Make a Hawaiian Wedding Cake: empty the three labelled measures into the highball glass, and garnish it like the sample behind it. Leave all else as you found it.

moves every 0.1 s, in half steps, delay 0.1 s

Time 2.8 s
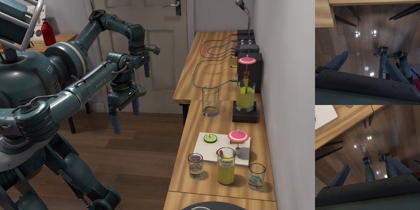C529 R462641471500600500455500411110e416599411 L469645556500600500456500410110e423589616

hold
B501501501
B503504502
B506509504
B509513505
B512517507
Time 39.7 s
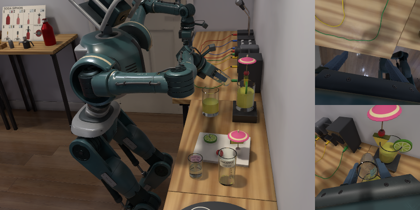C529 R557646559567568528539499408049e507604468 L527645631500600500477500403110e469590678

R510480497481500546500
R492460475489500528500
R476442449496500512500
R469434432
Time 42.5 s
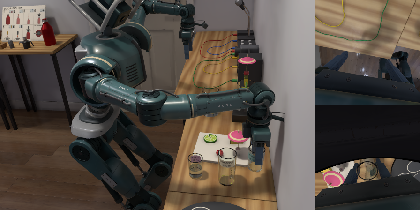C529 R563664439502600500491501400049e486610436 L528645631500600499477500403110e469590678

R497558488498502501500
R500536496
R500516500
R500506500
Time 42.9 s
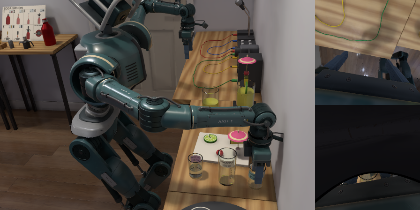C529 R563676435500600500489500401049e487615436 L528645631500600500477500403110e469589678

hold
hold
R500502500501500502516
hold
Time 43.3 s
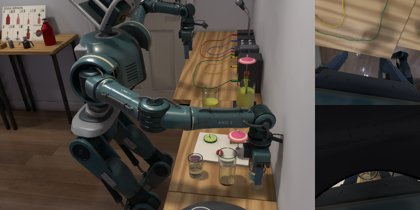C529 R563676435501600500489500401049e487615437 L527645631500600500477500403110e469589678

hold
hold
hold
hold
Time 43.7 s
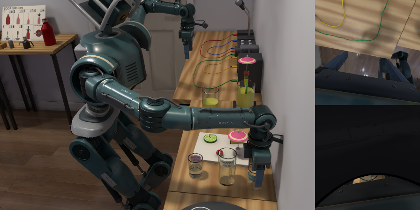C529 R563677435500600500489500401065e487615437 L527645631500600500477500403110e469589678

R500476500500500500506
R500452500
R498428501
R493418504
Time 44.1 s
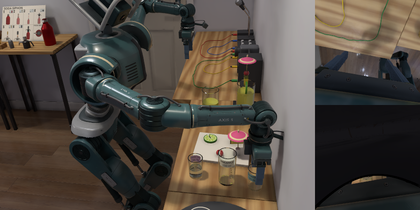C529 R563672435500600500489500401071e487613436 L528645631500600500477500403110e469589678

R473416516
R446424530
R424434536
R414448540
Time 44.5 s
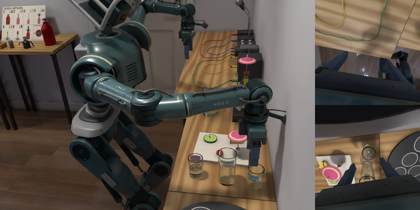C529 R557655438500600500489500401071e481607432 L528645631500600500477500403110e469589678

R406468542499498503500e430486461
R401488541500494504500
R399514537499482510500
R403534533499472514500
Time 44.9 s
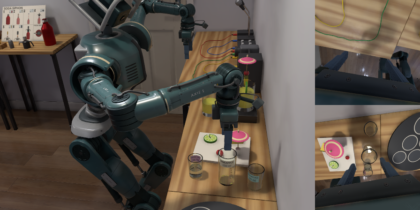C529 R538648447499600499491499400071e467604423 L527645631500600500477500403110e469590678

R417554529501466521500
R433562524502464522500
R458552516501470518500
R482532509502480511500
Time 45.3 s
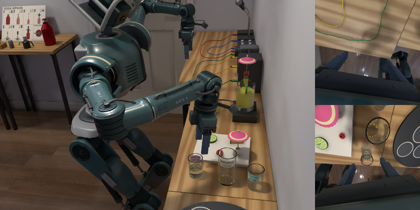C529 R520657452488599497514499401071e460608420 L527645631500600500477500403110e469590678

R495514503501490506500
hold
R500502500
R500502500500500500500
